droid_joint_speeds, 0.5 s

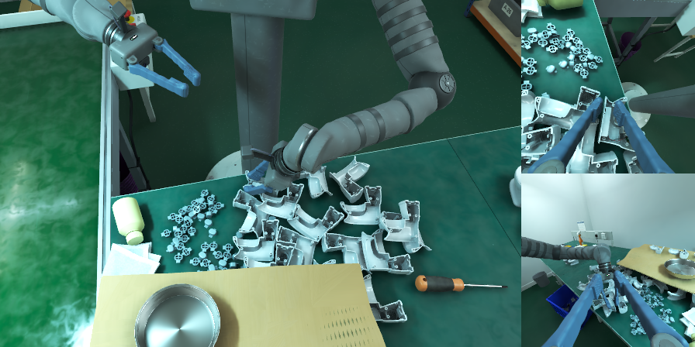R joints 88 76 -109 144 4 -4 -108, 399 -77 318, 40 89 -23, 91 -41 1, 23. L joints 44 36 -60 101 -126 92 -68, 444 60 51, -17 -49 -85, -99 8 15, 23. Camera 980 165 872, -57 -9 -82, -16 99 0

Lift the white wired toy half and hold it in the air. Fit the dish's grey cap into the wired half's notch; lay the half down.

[0.00, 0.00, 0.00, 0.00, 0.00, 0.00, 0.00, 0.82, 0.24, 0.09, 0.09, 0.16, 0.12, 0.26, 0.06, 0.82]
